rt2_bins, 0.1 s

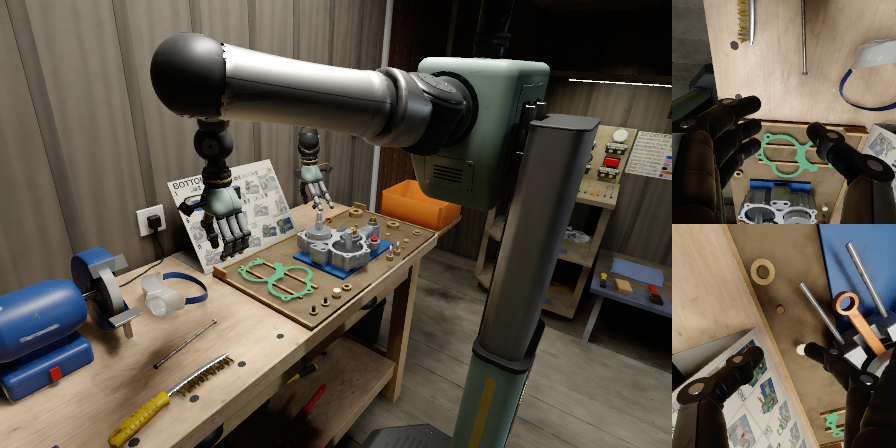R 655 -164 139, -3 -2 -100, -97 25 3, 38, tips 0 -29 145, 23 102 129, 0 27 147, -23 101 131. L 451 372 232, -1 0 -100, 100 -1 -1, 42, tips 0 31 144, 23 -30 146, 0 -29 146, -23 -29 146. Base. Camera -198 833 632, 54 -74 -40, -80 -60 4

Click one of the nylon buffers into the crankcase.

0 130 134 126 128 127 99 178 128 128 128 128 128 128 128 128 128 128 128 128 128 128 128 128 128 128 170 128 128 128 128 128 128 128 128 128 128 128 128 128 128 128
